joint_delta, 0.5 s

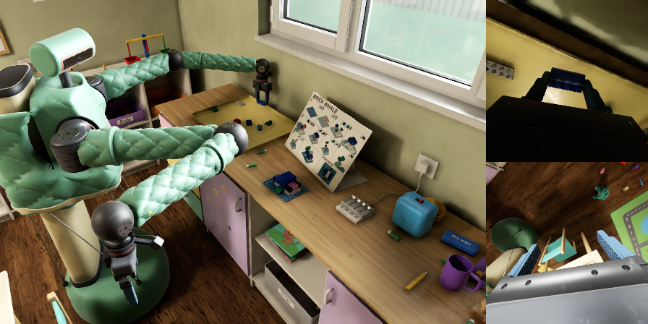R joints 94 13 78 123 81 97 43, 258 -762 958, 0 0 -100, 0 -100 0, 110. L joints 89 46 -94 66 91 -85 50, 962 473 785, 0 0 -100, 50 -87 0, 62. Torso joints 507. Camera 420 -1374 1712, 18 79 -58, 97 -24 -3

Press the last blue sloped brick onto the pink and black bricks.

R500499503500502498501500 L517482505602500480471490 T504
